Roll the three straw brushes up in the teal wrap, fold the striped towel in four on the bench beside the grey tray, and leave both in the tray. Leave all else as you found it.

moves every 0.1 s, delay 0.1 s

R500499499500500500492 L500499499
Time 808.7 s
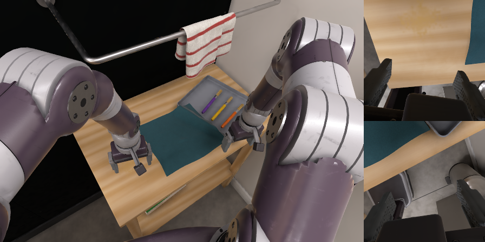C554 R563670351500600500595500532094e554550321 L472671327500600499595501531094e463552294

R497500500501496502500 L499501502502507499500
R493502501503490504492 L498503507504518497500
R491503502504487506500 L497505510506524496500
R490504502504486507493 L497505512507526496500
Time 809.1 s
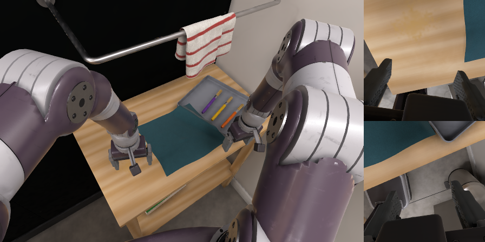C554 R561671352496600504590502543078e554551321 L473672330505600502599495510094e461554295

R489504502504485507500 L497505511508527497500
R489504502504485506492 L498505511508527498500
R490503502504485506500 L497505511509526498500
R490503502505485506492 L497505511509526498500
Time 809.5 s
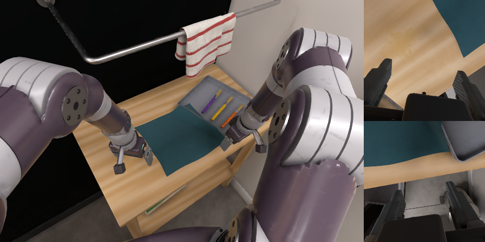C554 R557674356487599511578504562063e555554320 L473675335515599508595488470094e458558296

R490504502505485506500 L497505511510526499500
R490504502505486506493 L497505511510526500500
R490504503505486507500 L498505511510526501500
R490503502505486506492 L498505510511525501500
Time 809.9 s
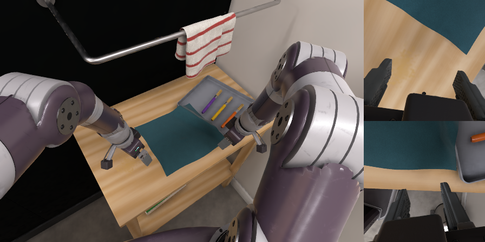C554 R553676359476596517561501579040e556559317 L474678342526596513572490431094e454564295

R490503502506486506500 L497504511511525501500
R490503502506486506500 L497504511511525502500
R493502501505490505500 L498503507509518502500
R497500500503495502500 L499501502505508501500
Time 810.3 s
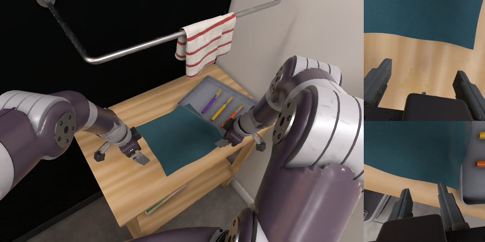C554 R550678361469592522547495588040e556564315 L475680346533593517548499412094e451571294

R499499499
R500499498500500500500
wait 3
R500498497 L500499497
hold
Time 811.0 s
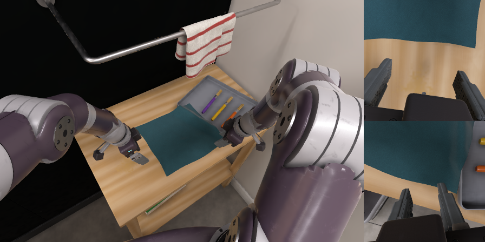C554 R550678361469592522546495589040e556564315 L475680346533593518547500412094e451571294

hold
hold
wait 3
L500498498
hold
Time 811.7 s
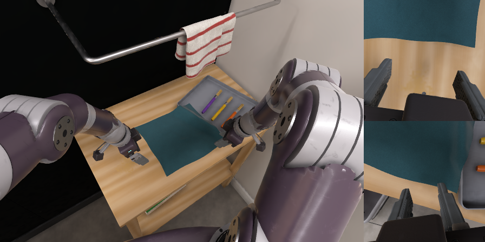C554 R550677361469592522546495589040e556564315 L475680346533593518547500412094e451571293

R499498499e499500501 Le500502500
hold
Re499501500 Le500502500
hold
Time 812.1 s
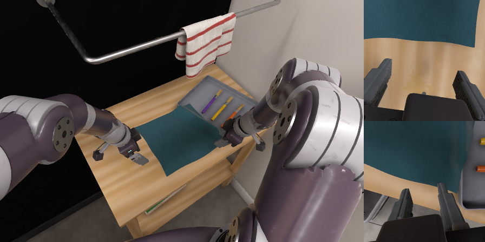C554 R549677361469592522546495589040e556564315 L475680346533593518547500412094e451571293

hold
hold
R500499498
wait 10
R500484499 L505488492
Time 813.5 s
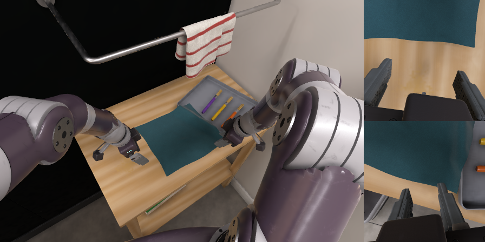C554 R549677361468592521546495589040e556564315 L475679345533593518547500412094e451571293

R500468499501500499500 L511477485
R500455498502500499500 L516466479
R500450497502500499500 L519461474
R500446499502500499500 L520458473
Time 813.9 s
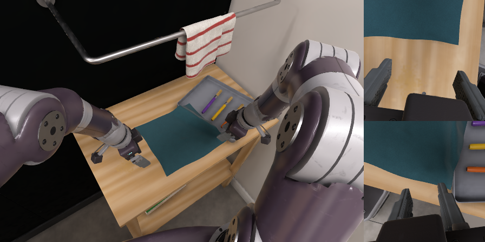C554 R549660361471593523546492588040e554549310 L478667336533593518548501412094e453557285

R499446500502500499500 L519459475
R499447500502500499500 L518457477
R499447500502500499500 L516456479
R499446500 L514453482
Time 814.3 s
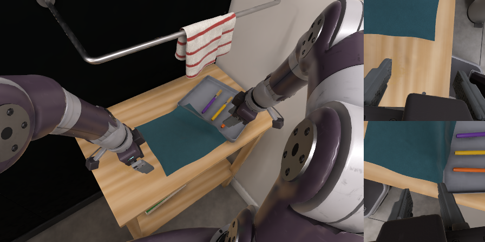C554 R550637361473593526547489588040e550532302 L482649325533593519548501412094e454539274

R499447499501500499500 L511451485
R499446499502500499500 L508449490
R499447499502501499500 L504449493
R499453500 L502449496
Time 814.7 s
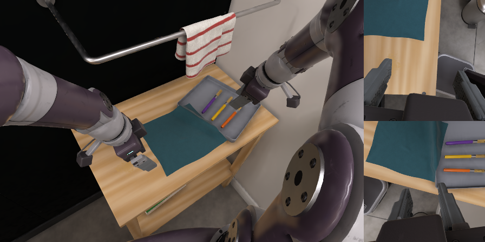C554 R550615361476593528547486587040e546519293 L484627319533593518548501412094e453523263

R499462500501500499500 L500450498
R499478499 L500455499
R500492499 L500464499
L500479499
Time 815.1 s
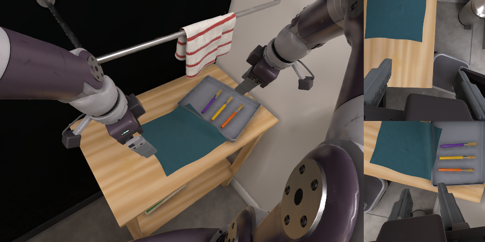C554 R549605361477593529547485587040e545515289 L484609319533593518548500412094e451513255

hold
hold
hold
hold
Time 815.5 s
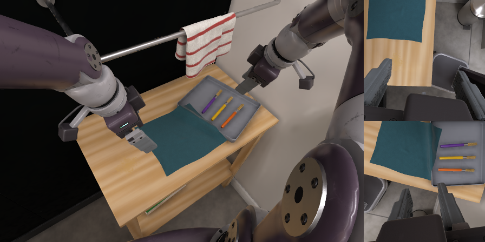C554 R550605361477593529547485587040e545515289 L484607319533593518547500412094e451513255

R499501498 L499501498
R499505498e500505501 L499505498e500504501
R500509498e500510500 L500510498e500510501
R500513498e500514500 L500514498e500514500
R500516498e500516501 L500517498e500516501
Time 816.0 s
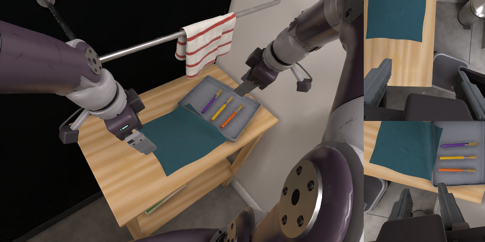C554 R550608361477593529547485587040e545518289 L484611319533593518547500412094e451517255

R500519498e500517502 L500519499e500517502
R500518498e500517502 L500518499e500517502
R500515499e500516500 L499515498e500516500
R500514499e500516500 L499514498e500515499
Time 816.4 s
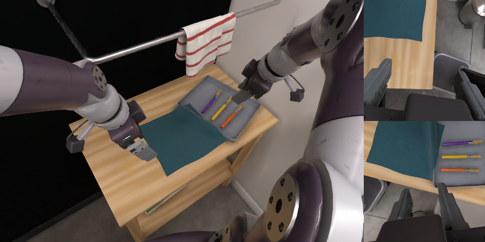C554 R550617361477593529547485587040e545526290 L484619319533593518547500412094e451524256

R499515498e500516500 L500515498e500516500
R499515498e500516500 L500516498e500516500
R500513498e500516499 L500514498e500516500
R500514498e500516499 L500514499e500516500
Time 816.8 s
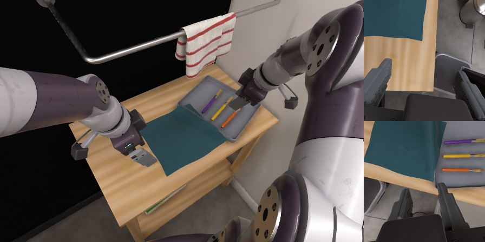C554 R550624361477593529547485587040e545533290 L484627319533593518547500412094e451531256

R500516498e500517500 L500516498e500517500
R500516498e500517501 L499517498e500517500
R500515499e500516500 L499515498e500517500
R500514499e500516500 L500514499e500516500
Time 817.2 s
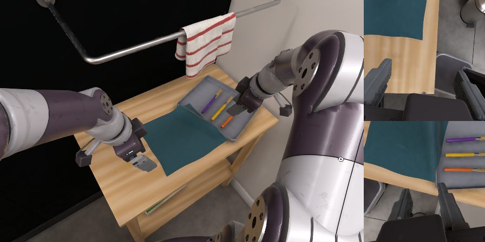C554 R550631361477593529547485587040e545540290 L484633319533593518547500412094e451538256

R500515498e500516500 L500516499e500516501
R500515498e500516500 L500516498e500516501
R499514498e500516500 L500515498e500516500
R499514498e500516500 L500514498e500516499
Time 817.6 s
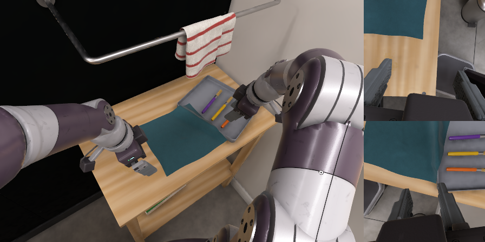C554 R550639361477593529547485587040e545547290 L484641319533593518547500412094e451545256

R500514498e500516500 L499514498e500516499
R500514499e500516500 L499514499e500516500
R500516499e500516501 L500516499e500516501
R500514498e500515500 L500514498e500515500
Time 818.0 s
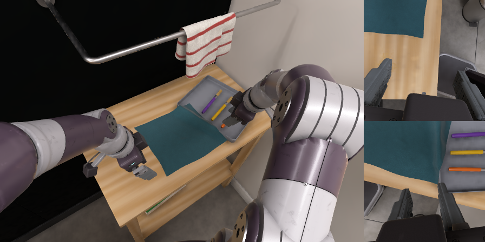C554 R550645361477593529547485587040e545554290 L484647319533593518547500412094e451552256

R500513498e500515499 L500513498e500515499
R500514498e500516500 L500515498e500516500
R499515498e500516501 L500516499e500516501
R499514499e500515500 L500514499e500515500
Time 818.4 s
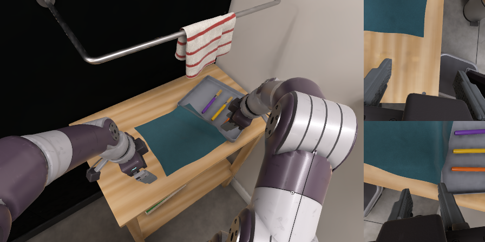C554 R549652361477593529547485587040e545561290 L484655319533593518547500412094e451559256

R500513499e500515500 L500513499e500515499
R500514499e500516500 L500515498e500516500
R500515498e500516500 L499516498e500516501
R500514498e500516500 L499514499e500515500
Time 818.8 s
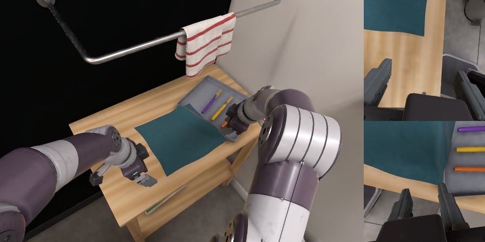C554 R550659361477593529547485587040e545568290 L484662319533593518547500412094e451566256

R500514499e500515500 L500513499e500515500
R500514499e500515500 L500514498e500515500
R500514498e500515500 L500515498e500515500
R500514498e500515500 L500515499e500515500
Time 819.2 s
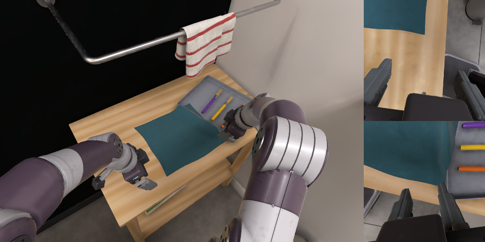C554 R550665361477593529547485587040e545574290 L484667319533593518547500412094e451572256

R499514498e500515500 L500515499e500516500
R499513499e500515500 L500513499e500515499
R500514499e500516500 L499514498e500515500
R500514499e500516500 L499514498e500515500
